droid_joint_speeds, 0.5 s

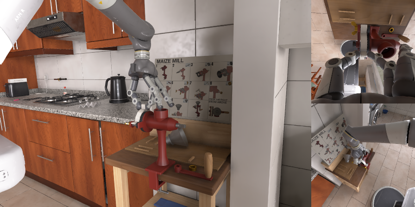R joints 15 29 20 89 -40 87 65, 606 -29 238, -13 -10 -99, 15 -99 7, 19, tips 0 -20 175, 30 108 170, 0 22 178, -30 96 176. Torso joints 796. Base. Camera 10 -628 389, 73 66 -18, 66 -75 -4

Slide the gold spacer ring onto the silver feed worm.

[0.00, -0.02, 0.00, -0.02, -0.01, 0.05, -0.03, 0.81, 0.000, -0.008, 0.000, 0.000, 0.024, -0.021, 0.000, 0.003, 0.000, 0.000, 0.042, -0.025, 0.000, 0.000, 0.000, 0.000]
